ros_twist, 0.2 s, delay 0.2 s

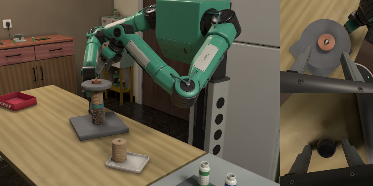R 483 -272 19, -1 0 -100, 35 94 0, 60. L 524 -55 295, 24 -49 -84, -90 -44 1, 58. Base. Camera 1204 1216 659, -54 -78 -32, -82 57 0

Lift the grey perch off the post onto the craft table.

right_twist: {linear: {x: 0.000, y: 0.000, z: 0.000}, angular: {x: 0.00, y: 0.00, z: 0.00}}
right_gripper: {position: 0.060}
left_twist: {linear: {x: 0.027, y: -0.054, z: -0.091}, angular: {x: 0.01, y: 0.01, z: -0.01}}
left_gripper: {position: 0.054}
cmd_vel: {linear: {x: 0.000, y: 0.000}, angular: {z: 0.00}}
